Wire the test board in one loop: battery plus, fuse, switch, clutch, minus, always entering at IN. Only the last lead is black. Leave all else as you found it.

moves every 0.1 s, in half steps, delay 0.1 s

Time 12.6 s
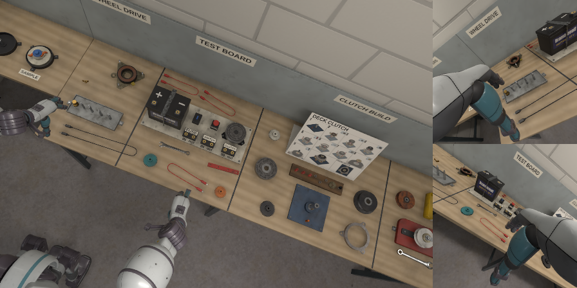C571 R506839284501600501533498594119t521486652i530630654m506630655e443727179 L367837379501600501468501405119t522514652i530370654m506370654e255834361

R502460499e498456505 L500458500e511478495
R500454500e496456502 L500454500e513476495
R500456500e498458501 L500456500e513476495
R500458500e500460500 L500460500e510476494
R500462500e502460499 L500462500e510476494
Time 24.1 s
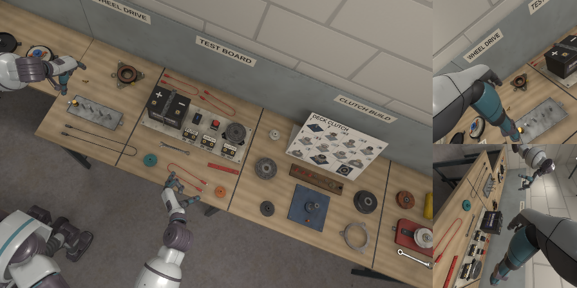C571 R512818305553559561427494569086t521486652i522629653m508555593e454793155 L388816418500600501455500411085t522514652i522371653m509446593e281825409

hold
hold
hold
R498492527500504500500t500503501i499490502 L500502504t500497501i499510502e490494502
R495482556499508503500t500506501i499487502 L497502510499500498500t500494501i499513502e484488502
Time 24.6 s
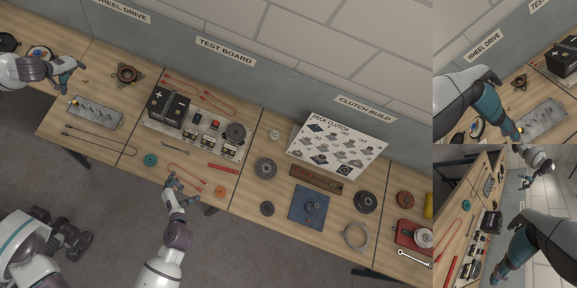C571 R512817306554558561428493569084t521486652i522628653m508555593e455792156 L388816418500600501455501411084t522513652i522372653m509446593e280825410

R491474584499512503500t500509501i500485501 L494502513497502497500t500491501i500515501e475486502
R490470597499514503500t500510501i500488501 L493504514496502495500t500490501i500512501e470486501
R487466602498516501500t500510500i500489500 L494502513t499490500i500511500e473486502
R490466603500516500500t500511500i500489500 L494504513498500496500t500489500i500511500e475488502
R491464605501516502500t500511500i500489500 L495502515498502494500t500489500i500511500e472488500
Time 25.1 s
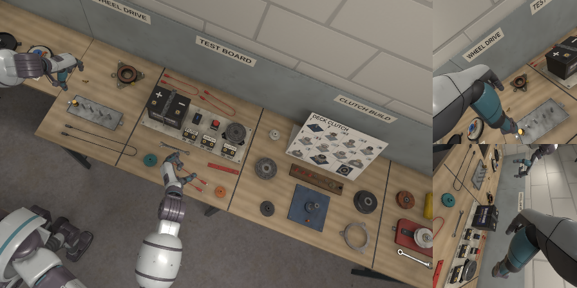C571 R510809331559561553438493578059t522502653i521606655m508555593e471787174 L386817421503600499454500411058t521498653i521394655m509446593e274821410

R491464605501516502500t500511500i500489500 L496502517498502494500t500489500i500511500e471492499
R491464605501516502500t500511500i500489500 L492504518496502495500t500489500i500511500e475498497
R491464605501518502500t500511500i501489500 L492504518495502493500t500489500i501511500
R491464605500518500500t500510500i501489500 L492506518495502493500t500490500i501511500
R489462606500516500500t500510500i501489500 L491506521497502493500t500490500i501511500
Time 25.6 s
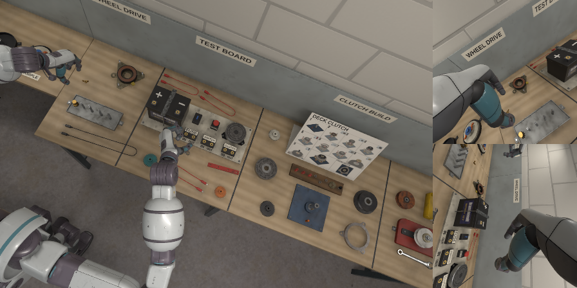C571 R508800359564563543450491586034t522518653i522590655m508555593e488801207 L385818426507600495452499412034t521482653i522410655m509446593e268821410

R489464606500516500500t500510500i500495500e533538651 L492504523497502493500t500490500i500505500
R489464606500518500500t500510500i501495500e523524646 L489504522495502493500t500490500i501505500
R490466608500518500500t500510500i500496500e513514648 L489506522495502493500t500489500i500503500
R488474609501518502500t500500499i500498500e503510646 L490504523497502493500t500500499i500502500
R484488610501520502500t500505499i501492499m500500499e494508640 L492508523497504493500t500495499i501508499m500500498
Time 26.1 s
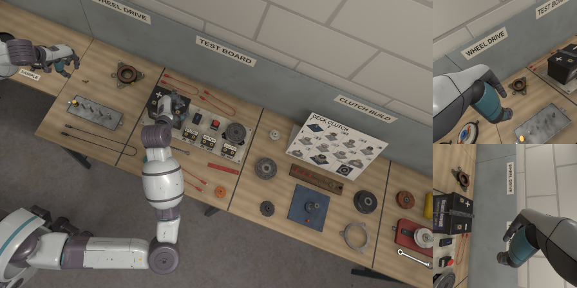C571 R506792387568565533464491593017t522531653i523581655m508555593e494808246 L383819432513599491450499413016t522469653i523418655m509446593e263824409

R482500609500520500500t500501500i500499500m500500501e486504635 L492504523495502493500t500499500i500501500m499500500
R479514608498520501500t500503500e479506625 L491504521495502493500t500496500m500500501
R477530604498520501500t500503500m500500501e474508616 L491504521497502493500t500497500m500500501
R474548597500520500500i500498500 L489508522497502493500t500497499i500503499
R473558589500520500500t500508499i501491498m500500496 L490504523497502493500t501491498i502510497m500500496
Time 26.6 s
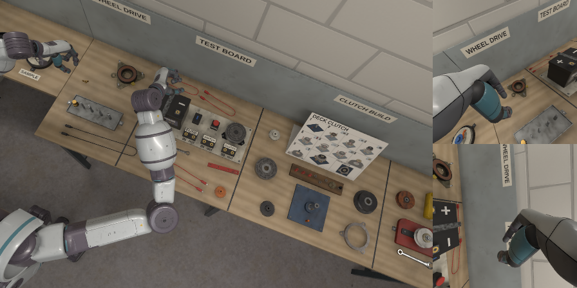C571 R500798415571568519482491598013t522534653i523580655m508555593e488810279 L381821438519597487448499414012t522466653i523420655m508446593e258827407

R474572580500518500500t500501500i500501500m500500499 L492504523495502493500t500499500i500499500m500500499
R475578571500518500500t500501500 L493504520495502493500t500498500i500501500e495522493
R476586564500516500500m500500502 L491506521495502493500t500495499i500504499m500500498e495524493
R475588562500516500500t500499501 L492506523497502493500t500490497i501510497m500500496
R473588561498516501500e462530561 L493506520498502494500t499503501i499495501m500500502
